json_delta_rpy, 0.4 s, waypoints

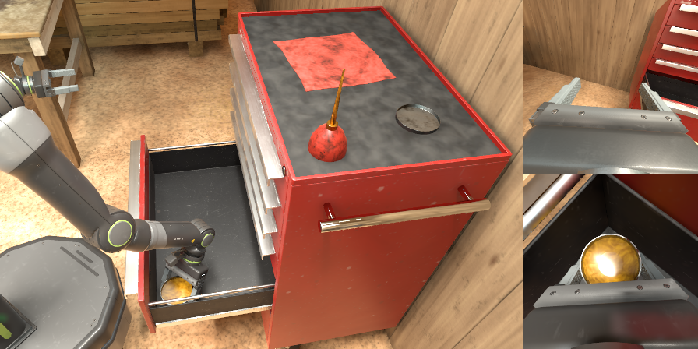R 232 -424 41, -58 1 -82, 0 100 0, 90. L 539 299 317, 84 -53 -7, -53 -85 7, 110. Camera -112 -901 1150, 58 36 -73, 56 -83 4

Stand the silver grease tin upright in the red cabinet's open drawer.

{"right": {"position": {"x": -1.8, "y": -0.3, "z": -10.8}, "rotation": {"roll": 0.0, "pitch": -0.1, "yaw": 0.1}, "grip": 0.73}, "left": {"position": {"x": -0.1, "y": -0.1, "z": 0.1}, "rotation": {"roll": 0.0, "pitch": -0.1, "yaw": 0.0}}}
